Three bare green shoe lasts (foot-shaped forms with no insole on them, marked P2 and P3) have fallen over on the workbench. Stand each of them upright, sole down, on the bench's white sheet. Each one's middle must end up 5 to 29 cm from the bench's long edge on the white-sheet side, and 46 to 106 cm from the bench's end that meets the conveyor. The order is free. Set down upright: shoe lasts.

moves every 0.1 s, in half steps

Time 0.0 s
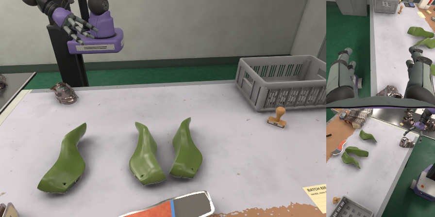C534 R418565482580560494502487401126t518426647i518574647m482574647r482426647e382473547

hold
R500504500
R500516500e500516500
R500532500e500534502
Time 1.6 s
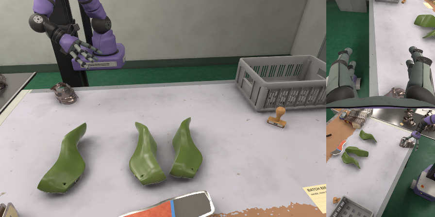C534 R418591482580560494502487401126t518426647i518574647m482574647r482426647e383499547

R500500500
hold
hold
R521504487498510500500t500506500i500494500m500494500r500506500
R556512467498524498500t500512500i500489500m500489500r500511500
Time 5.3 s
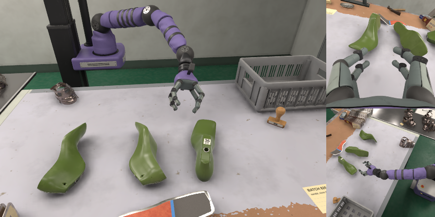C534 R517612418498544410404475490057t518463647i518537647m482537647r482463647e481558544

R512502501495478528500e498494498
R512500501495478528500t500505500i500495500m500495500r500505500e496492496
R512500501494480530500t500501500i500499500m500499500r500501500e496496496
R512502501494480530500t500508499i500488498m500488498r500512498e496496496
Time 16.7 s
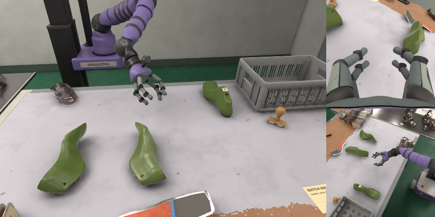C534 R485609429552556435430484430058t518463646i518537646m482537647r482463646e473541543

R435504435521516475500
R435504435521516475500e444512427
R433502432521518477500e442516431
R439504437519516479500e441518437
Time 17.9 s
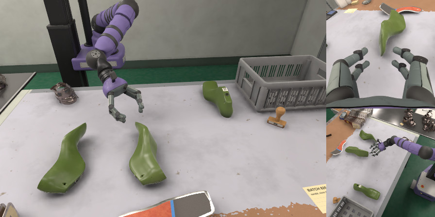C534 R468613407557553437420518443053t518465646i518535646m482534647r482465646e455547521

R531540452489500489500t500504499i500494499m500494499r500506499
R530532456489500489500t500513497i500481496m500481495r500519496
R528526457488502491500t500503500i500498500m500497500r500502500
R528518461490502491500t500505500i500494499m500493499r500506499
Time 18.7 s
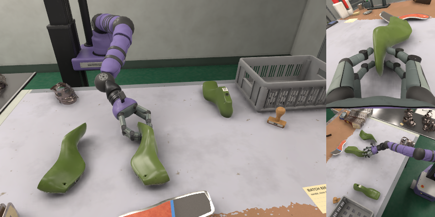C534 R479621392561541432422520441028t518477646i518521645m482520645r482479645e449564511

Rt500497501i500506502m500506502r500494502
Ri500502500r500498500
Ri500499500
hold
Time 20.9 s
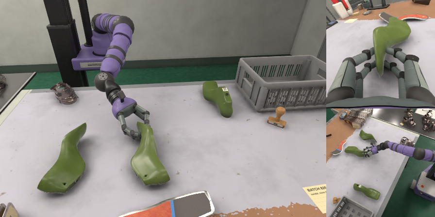C534 R478620392561541432421519442019t518483646i518519646m482512646r482486646e449564511

R495460516500498502500r500535479e515472515
R493450524502498502500
R491442528504500504500t500525487i500464480
R486434533506500506500
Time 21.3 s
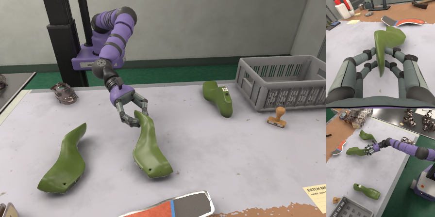C534 R476609398560545433421519442014t518486645i518516646m482512646r482487645e453555516

R486432539508500506500
R484430539506500506500
R488446529504500504500t500521489i500467481
R495472514
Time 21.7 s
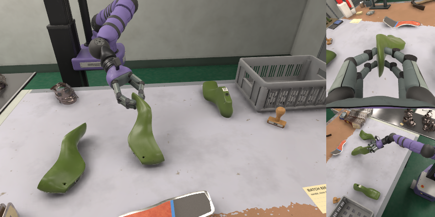C534 R473597405557551436420518443010t518488645i518514646m482512646r482487645e454541523

hold
hold
hold
hold
R500494500
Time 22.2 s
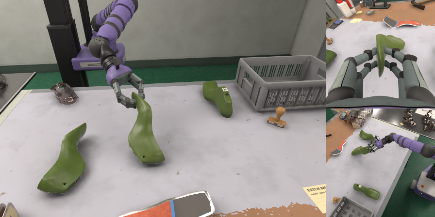C534 R474597405557551436420519443010t518488645i518514646m482512646r482487645e454541523

R500492500
hold
hold
hold
R509496520489496511500e525498521
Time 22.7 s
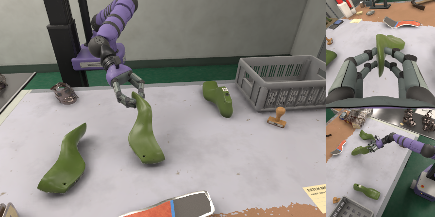C534 R474597405557551436420518443010t518488645i518514646m482512646r482487645e454541523

R520496541485492525500
R525494551484490531500
R520496547482490531500
R518498547482490529500t500519490i500468481m500463476
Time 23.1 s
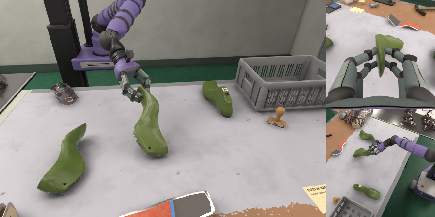C534 R478597414550556434423495437010t518488645i518514646m482512646r482487645e463538533

R522496547482490529500
R520496547482488529500
R518498547482488529500e543504556
R518498547480488529500
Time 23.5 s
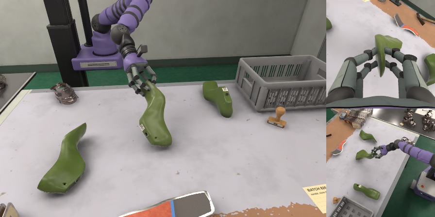C534 R482597424543559432433471432010t518488645i518514646m482512646r482487645e472536545

R520500545480488529500
R518500545482488529500
R518502545482488529500
R518502545482488529500
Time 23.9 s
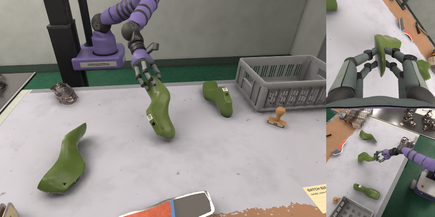C534 R485597433537560429446451431010t518488645i518514646m482513646r482487645e480538558

R516502545481488527500
R516502547481486527500
R516502545483486527500
R516502543483488527500t500518491m500462474r500533481
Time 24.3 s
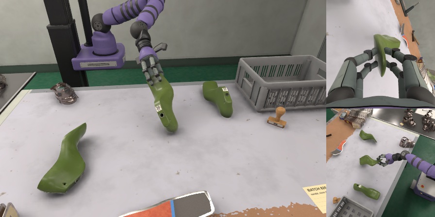C534 R489599444531558425469432434010t518488645i518514646m482513647r482487645e486542571

R516504545480488529500
R516504545480486529500
R514504543483484527500
R514504543483486527500
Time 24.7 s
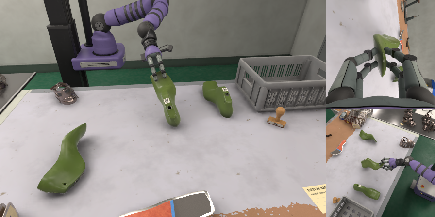C534 R493600454526555421493420441010t518488645i518514646m482513647r482487645e491550584

R514506545483486527500
R514506545485486527500
R512508541485486525500
R508516534487490519500
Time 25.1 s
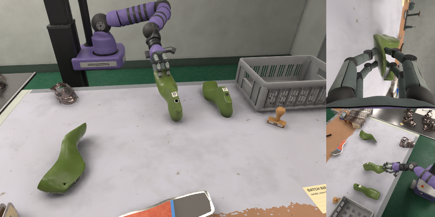C534 R496602463524552418516415450010t518488645i518514646m482513647r482487645e494560596

R504526530489494513500m500461473
R499536524m500460472
R497542520496500502500
R497542514
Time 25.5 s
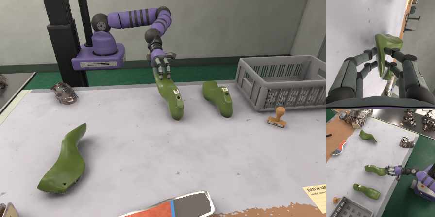C534 R496609468522550416523414455010t518487645i518513645m482512646r482487645e495571603

R495538512500502500500i500470483m500462473
R495536510504502500500
R498532508t500521490i500472485r500536479
R498520504504500500500
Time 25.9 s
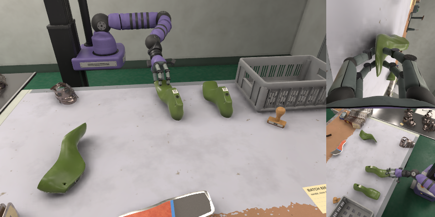C534 R495617471522550416522414454011t518485646i518512644m482510645r482485647e495577605

Rt500523488i500474486m500464475r500538477
hold
hold
R500504500512502505500t500518492i500480491m500472483r500530484
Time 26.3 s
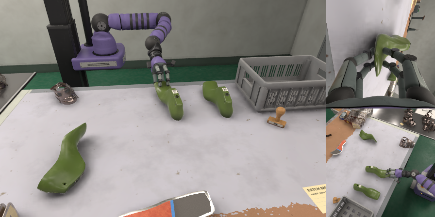C534 R495619471521551417523414453011t518484647i518512644m482510645r482484647e495578605

R500506500522504507500t500506498i500493498m500490496r500511496
R500504500528504507500t500500499i500501500m500501500r500500499e496410464
R498502502528502507500t500500499m500502500r500500499
R493492516518502505500t500500499i500503500m500503500r500500499
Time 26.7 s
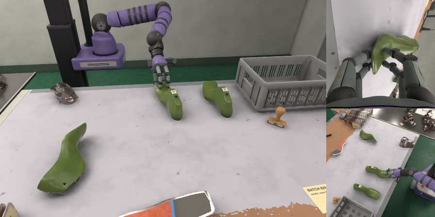C534 R495620472517566426525425439015t518481647i518513644m482511645r482481648e494562599

R488484531t500499499i500503500m500503500r500500499
R486472543t500495500i500507501m500508501r500495499
R480464543t500489500i500514503m500514502r500489499
R478454533500504496500t500485500i500519502m500519501r500485499
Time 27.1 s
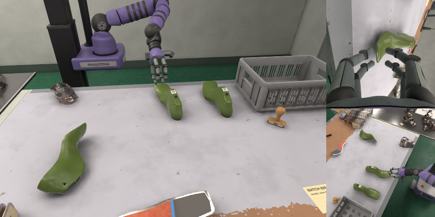C534 R491613481516566427525426438032t518474647i518522645m482521646r482474647e491554606

R477450517500510494500t500487500i500518502m500518501r500486500
R472456491501518488500t500492500i500511501m500513500
R468464468499524484500r500496500
R464472454497526480500i500502500m500503500
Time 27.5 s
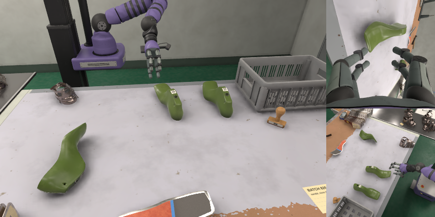C534 R485604477512565425508424436056t518464647i518536647m482536646r482463647e488545606

R465476450497528478500
R465478448499530478500
R465480448499530480500
R465484448497530480500
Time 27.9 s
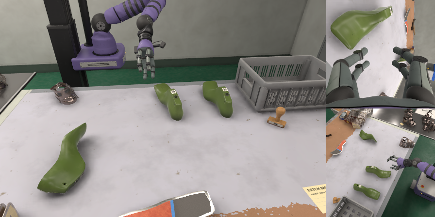C534 R477600466505562422481424438057t518463647i518537647m482537646r482463647e488540596

R465490448497530478500
R465496448497530478500
R465498448497530480500
R465498450497530480500e497500450
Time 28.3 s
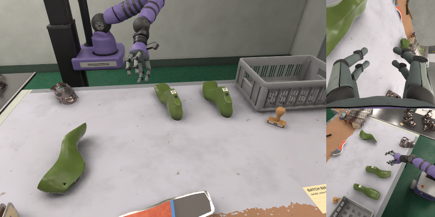C534 R470599456498560420458427446057t518463647i518537647m482537646r482463647e486538584

R465498450497530478500
R467500450497530478500
R465500448497532480500
R467498448497530480500
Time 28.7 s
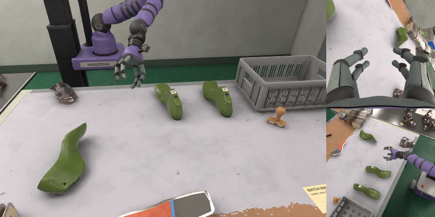C534 R460599443488560421433436462057t518463647i518537647m482537646r482463647e485539573

R467500448495530478500
R465500450495530478500e505544452
R467500450497530478500
R467498448497530480500
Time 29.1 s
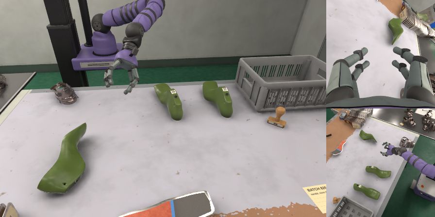C534 R453599432480560423417448481057t518463647i518537647m482537646r482463647e485547561

R465500448497530480500
R465508448493530480500
R465514448491530480500
R467522450489530479500
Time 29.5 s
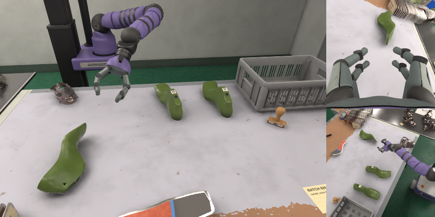C534 R444601420471560426408461504057t518463647i518537647m482537646r482463647e483557549

R467526450487530481500
R467528448485530483500
R465528448485530483500
R465528448485528481500
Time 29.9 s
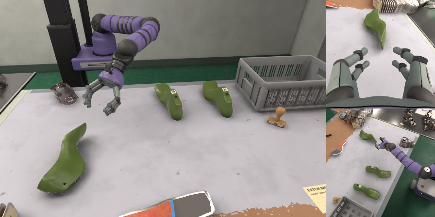C534 R436608409462557427408475529057t518463647i518537647m482537646r482463647e479570538

R468528452487526483500
R480518471493516490500
hold
hold
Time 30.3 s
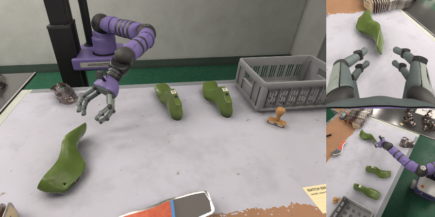C534 R433611404458556429410483539057t518463647i518537647m482537646r482463647e474577530

hold
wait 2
R500502500
hold
hold
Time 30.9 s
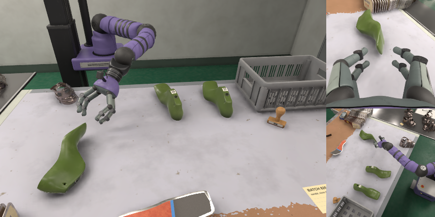C534 R433611404458556428410483539057t518463647i518537647m482537646r482463647e474577531

hold
R491516480494500504500t500506500i500494500m500495500r500506500
R480532459486500507500t500511500i500489500m500489500r500511500e477554473
R475536451486500507500t500507498i500489498m500490498r500510498e468566468
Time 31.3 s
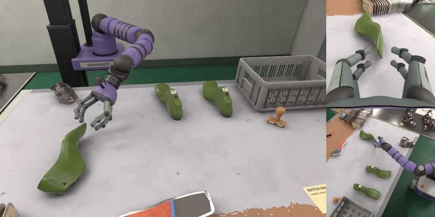C534 R431614399457551426410482540048t518468647i518532647m482533647r482468647e471583528

R478528453486500507500t500501500i500499500m500499500r500501500e465554472
R480524455488500507500t500502500i500498500m500498500r500503500e463540472
R482518459490500505500t500509499i500488498m500489498r500512498e462536470
R482510465t500501500i500498500m500499500r500501500
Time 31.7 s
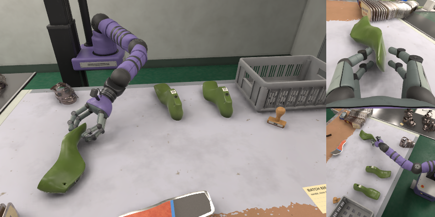C534 R425620389454542422411481542030t518476646i518522645m482523645r482477645e463593521

R485508471496498502500t500504499i500494499m500494499r500506499
R491502483t500497501i500505501m500504501r500496501
Rm500502501
R500498500
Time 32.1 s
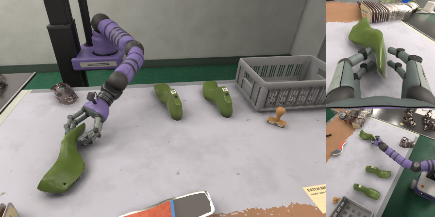C534 R424620386454541421411481542035t518474647i518525646m482525646r482476646e459594518

Rr500498501
Rt500502500i500498500m500498500r500502500
Rt500505500i500496500m500496500r500504500
Rm500496500r500505500
Rt500499500i500496500m500496500r500504500
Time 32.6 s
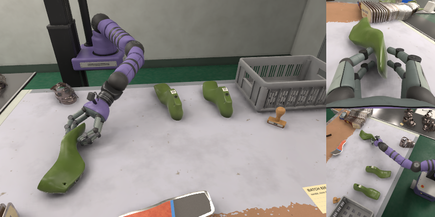C534 R424621386454541421411481542030t518476647i518522646m482523647r482478646e459594518

Ri500496500m500501500r500504500
Rt500499499i500496500r500505500
Ri500496500m500501500
Ri500496500r500504500
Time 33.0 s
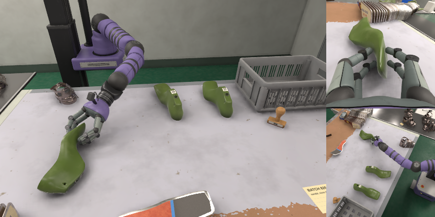C534 R424621386454541421411481542028t518474646i518518646m482524647r482483646e459594518

Ri500496500r500505500
Rt500499500i500496500
Ri500501500r500505500
Rr500505500
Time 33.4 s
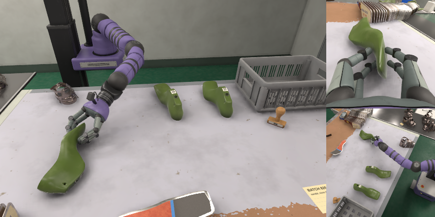C534 R424621386454541421411481542027t518473646i518517647m482524647r482488647e459594518

Rr500505500
Rt500504499i500493498m500494498r500506497
Rt500514496i500478492m500479493r500519490
Rt500523491i500466482m500466484r500531480
